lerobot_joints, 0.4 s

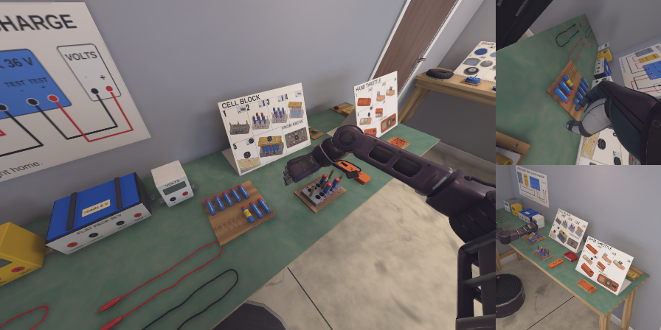R joints 83 43 -84 93 118 -66 -88, 492 -68 117, 29 19 -94, -55 84 0, 11, tips 13 23 105, 12 56 105, 6 36 62, -8 34 55, -18 33 50. Torso joints 652. Base. Camera 132 11 527, 70 12 -70, 17 -99 0
{"j1.pos": 82.7, "j2.pos": 43.5, "j3.pos": -83.7, "j4.pos": 93.1, "j5.pos": 118.3, "j6.pos": -65.7, "j7.pos": -87.7, "grip.pos": 14, "thumb_x.pos": 12.8, "thumb_y.pos": 22.6, "thumb_z.pos": 104.6, "index_x.pos": 12.4, "index_y.pos": 56.4, "index_z.pos": 105.2, "middle_x.pos": 5.6, "middle_y.pos": 36.1, "middle_z.pos": 61.8, "ring_x.pos": -8.2, "ring_y.pos": 34.2, "ring_z.pos": 55.2, "little_x.pos": -17.6, "little_y.pos": 32.9, "little_z.pos": 49.8, "t1.pos": 652.0, "forward.pos": 0.0, "left.pos": 0.0, "turn_left.pos": 0.0}

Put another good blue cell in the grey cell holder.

{"j1.pos": 85.3, "j2.pos": 26.0, "j3.pos": -88.9, "j4.pos": 89.5, "j5.pos": 118.3, "j6.pos": -67.4, "j7.pos": -75.9, "grip.pos": 14, "thumb_x.pos": 12.6, "thumb_y.pos": 22.8, "thumb_z.pos": 104.6, "index_x.pos": 12.3, "index_y.pos": 56.3, "index_z.pos": 105.2, "middle_x.pos": 5.5, "middle_y.pos": 36.8, "middle_z.pos": 61.2, "ring_x.pos": -8.0, "ring_y.pos": 34.2, "ring_z.pos": 55.2, "little_x.pos": -17.3, "little_y.pos": 32.9, "little_z.pos": 49.8, "t1.pos": 650.2, "forward.pos": 0.1, "left.pos": 0.1, "turn_left.pos": 0.0}
